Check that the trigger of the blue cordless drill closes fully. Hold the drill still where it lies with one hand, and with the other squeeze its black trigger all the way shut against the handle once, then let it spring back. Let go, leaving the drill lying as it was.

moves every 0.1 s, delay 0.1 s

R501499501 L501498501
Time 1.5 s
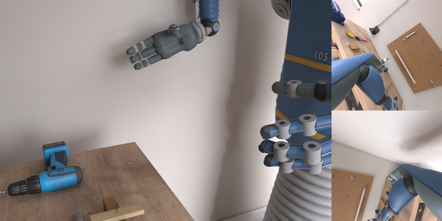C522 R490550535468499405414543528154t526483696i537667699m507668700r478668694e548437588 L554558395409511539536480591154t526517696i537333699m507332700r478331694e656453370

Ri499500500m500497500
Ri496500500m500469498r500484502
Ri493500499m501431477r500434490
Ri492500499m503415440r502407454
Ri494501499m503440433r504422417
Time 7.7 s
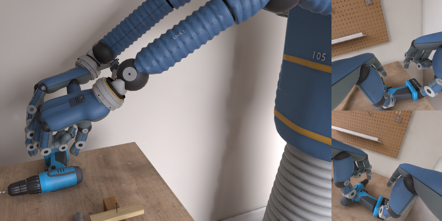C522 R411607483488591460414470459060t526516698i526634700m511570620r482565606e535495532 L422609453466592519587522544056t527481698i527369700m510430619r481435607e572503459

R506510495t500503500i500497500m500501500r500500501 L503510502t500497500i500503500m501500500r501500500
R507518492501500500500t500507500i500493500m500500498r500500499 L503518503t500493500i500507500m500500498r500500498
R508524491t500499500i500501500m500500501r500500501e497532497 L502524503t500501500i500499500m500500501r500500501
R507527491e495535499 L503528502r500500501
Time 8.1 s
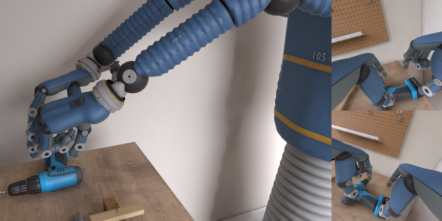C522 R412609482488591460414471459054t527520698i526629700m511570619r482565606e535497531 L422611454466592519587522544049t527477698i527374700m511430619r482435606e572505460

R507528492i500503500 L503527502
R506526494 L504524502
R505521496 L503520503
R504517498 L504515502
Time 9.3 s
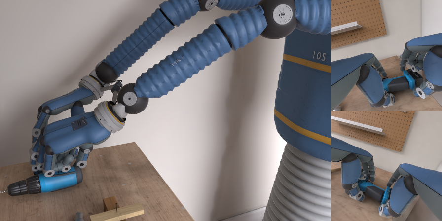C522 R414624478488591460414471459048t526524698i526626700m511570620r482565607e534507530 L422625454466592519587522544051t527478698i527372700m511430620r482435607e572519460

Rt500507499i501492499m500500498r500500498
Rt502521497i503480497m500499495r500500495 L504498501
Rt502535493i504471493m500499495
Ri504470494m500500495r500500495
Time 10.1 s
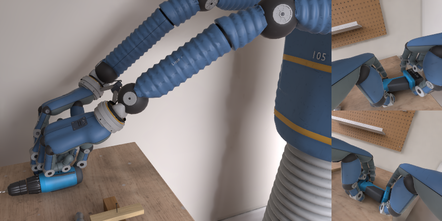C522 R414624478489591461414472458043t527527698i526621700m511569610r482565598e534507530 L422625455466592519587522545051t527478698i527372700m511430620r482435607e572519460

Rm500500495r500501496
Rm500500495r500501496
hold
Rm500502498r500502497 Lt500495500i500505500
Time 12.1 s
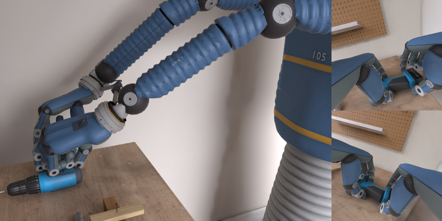C522 R414624479489591461414472459044t527527698i526621700m511572602r482568590e534507530 L422625455466592519587522544033t527467698i528386699m511430603r482433592e572519460

Lt503472494i503525494
Lt501489498i501510498m500501500r500500501
Lt500501500i500499500m500502501r501502501
Lt500502500i500498500
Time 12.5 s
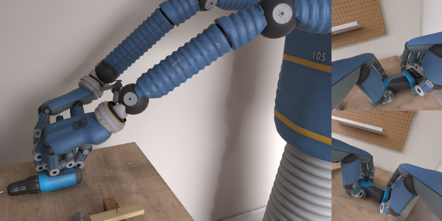C522 R414624479489591461414472459044t527527698i526621700m511572602r482568590e534507530 L422625455466592519587522544035t526467698i527385699m511429602r481432591e572519460

Lt500503500i500497500
Lt500503500i500499500
Lt500507500i500495500m500500507r500501506
Li500495500m500500510r500502509
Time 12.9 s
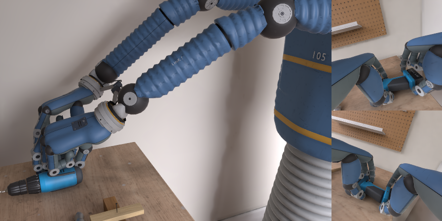C522 R414624479489591461414472458044t526527698i526621700m511572602r482568590e534507530 L422625455466592519587522544041t526472698i527379700m511430603r482433592e572519460

Lt500503500i500496500m500499511r500501509
Li500499500m500499509r500501508
Rt501529495i504472495m500501499r500501500 Lt500502500i500499500m500500506r500500506
Rt500511499i501489499m500500499 L504495501t500504500i500498500m500500504
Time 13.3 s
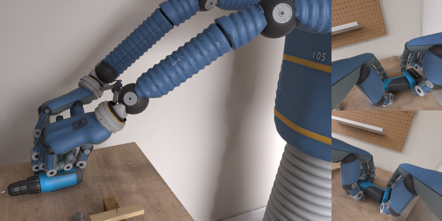C522 R414624479489591461414472458044t526527698i526621700m511572602r482568590e534507530 L422625455466592519587522544048t526476698i527374700m511430615r482435602e572519461

Rt500499500i500501500m500499500r500499500 L504492501
Rt500498500i500502500m500499501r500499500 L504488501t500508500i500496500
Rt500500499i501500500 L504485501t500503500i500497500
Rt500499500i501500500 L504482501t500504500i500495500
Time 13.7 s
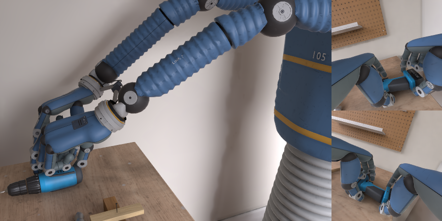C522 R414624479489591461414471458047t526525698i526623700m511571602r482568590e534507530 L422624454466592519587523545054t526481698i527371700m511430619r482435606e572517461

Rt500496500i500504500m500500501r500500501 L504478501t500501500i500497500
Rt500487500i500513499m500499508r500498508 L504474500t500505500i500494500
Rt500497500i500506500m500498511r500496510 L505471500t500502500i500497500
R503493500t500494500i500508500m500499511r500497510 L506468499t500506500i500494500
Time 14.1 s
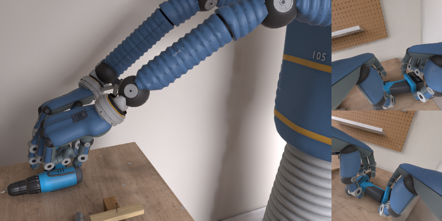C522 R414624478488591460414471458055t526519698i526629700m511571604r482567593e534507530 L422619454466592519586523545061t526484698i527366700m511430619r482435606e572512461

R503487500t500499500i500502500m500500509r500499508 L507466499t500503500i500497500
R503477501t500492500i500508500m500501506 L509464497500501499500t500506500i500494500
R503468501t500497500i500502500r500501503 L512462496t500503500i500497500
R504458502t500493500i500506500m500500502r500500502 L516462494t500506500i500494500
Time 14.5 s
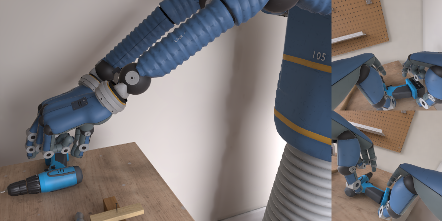C522 R414620479488591460414471459066t526512698i526638700m511570618r482564605e535503530 L424608453465592519586523545070t526491698i526359700m511430619r482435606e573499461

R505450503t500497500i500503500m500500501r500500501 L519463493t500503500i500497500
R508445505t500494500i500506500e503464508 L521466493t500506500i500495500
R512443507t500497500i500503500e502457514 L522470493
R517446508t500495500i500505500e504456514 L521474494
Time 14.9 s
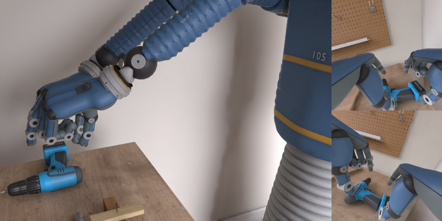C522 R414608479487591460414470459073t526508698i526642700m511570619r482564606e537494529 L428599450465592518586524544077t526495698i526355700m511430619r482435606e575488461

R520450509e504457516 L519479495
R520459507t500495500i500504500e505466513 L516483496
R518469506t500497500 L513487496
R514481503500499498500
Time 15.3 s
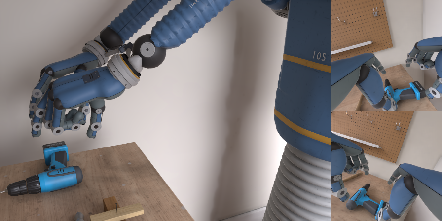C522 R419593482486591460414470460080t526502698i526647700m511570620r482564606e541478532 L433592449465592519587524544081t526498698i526353700m511430619r482435606e578478459

L505495499
hold
hold
L503498500500500500500
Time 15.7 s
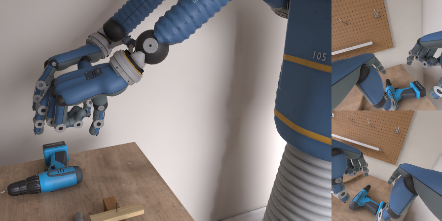C522 R422589483488591460414471459083t526500698i526649700m511570620r482564606e543473533 L435590448466592519587523544081t526498698i526353700m511430619r482435606e579476458

hold
hold
hold
hold
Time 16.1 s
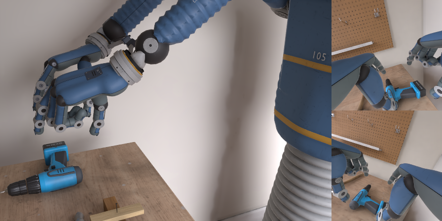C522 R422589483488591460414471459083t526500698i526649700m511570620r482564606e543473533 L435590448466592519587523544081t526498698i526353700m511430619r482435606e579476458

R503498499 L502498500
R504497499 L503497500
hold
hold
hold
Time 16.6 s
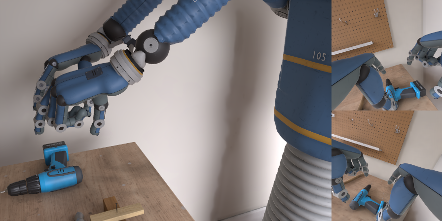C522 R422588483488591460414471459083t526500698i526649700m511570620r482564606e543472533 L435590448466592519587523544081t526498698i526353700m511430619r482435606e579475458

R503498499
hold
L502498500
hold
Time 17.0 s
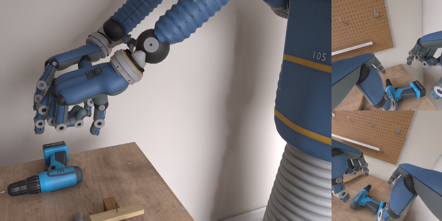C522 R422588483488591460414471459083t526500698i526649700m511570620r482564606e543472533 L435590448466592519587523544081t526498698i526353700m511430619r482435606e579475458

hold
hold
hold
hold
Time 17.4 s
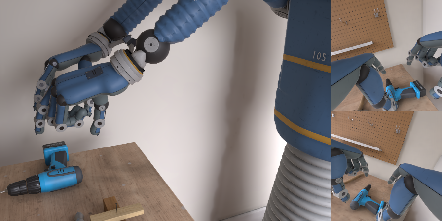C522 R422588483488591460414471459083t526500698i526649700m511570620r482564606e543472533 L435590448466592519587523544081t526498698i526353700m511430619r482435606e579475458

done
